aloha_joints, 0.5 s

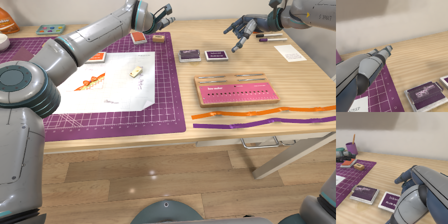R joints 140 24 -3 66 55 -59 -13, 682 -269 866, -1 64 -77, 100 3 1, 65, tips 15 -10 122, 15 104 118, 6 36 87, -9 31 79, -18 32 70. L joints 105 14 76 55 88 48 -138, 742 -53 833, 5 -54 -84, -100 -3 -5, 26, tips 56 -104 74, 27 -140 92, 4 -150 97, -17 -140 94, -39 -120 82. Torso joints 545. Camera 123 -4 1192, 59 -3 -81, -6 -100 0
[1.841, 0.246, 1.331, 0.959, 1.533, 0.838, -2.411, 0.28, 0.056, -0.104, 0.074, 0.027, -0.140, 0.092, 0.004, -0.150, 0.097, -0.017, -0.140, 0.094, -0.039, -0.120, 0.082, 2.451, 0.420, -0.048, 1.156, 0.954, -1.038, -0.234, 0.70, 0.015, -0.010, 0.122, 0.015, 0.104, 0.118, 0.006, 0.036, 0.087, -0.009, 0.031, 0.079, -0.018, 0.032, 0.070, 0.545]

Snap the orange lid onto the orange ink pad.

[1.931, 0.370, 1.163, 1.130, 1.334, 0.806, -2.408, 0.27, 0.055, -0.104, 0.074, 0.026, -0.140, 0.092, 0.004, -0.149, 0.097, -0.017, -0.141, 0.093, -0.039, -0.120, 0.082, 2.451, 0.420, -0.048, 1.157, 0.954, -1.038, -0.235, 0.70, 0.015, -0.010, 0.122, 0.015, 0.103, 0.119, 0.006, 0.036, 0.086, -0.009, 0.031, 0.078, -0.018, 0.032, 0.070, 0.545]
